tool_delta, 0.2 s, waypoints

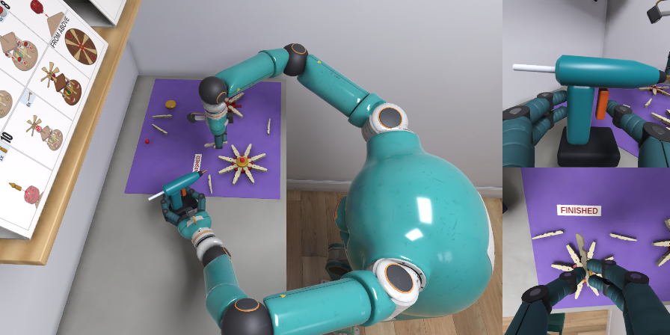R -103 934 744, 1 100 9, -1 -9 100, 1, tips 0 -9 146, 12 9 147, -12 10 146. L -217 952 561, -52 8 85, 85 1 52, 46, tips 0 32 146, 12 -30 147, -12 -31 147. Base. Camera 1067, -1 82 57, 100 1 0

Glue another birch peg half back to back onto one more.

R519576547494495413499t500508497i500494498m500495498 L500501500501501499485t500494499i500505499m500504499 B500500500
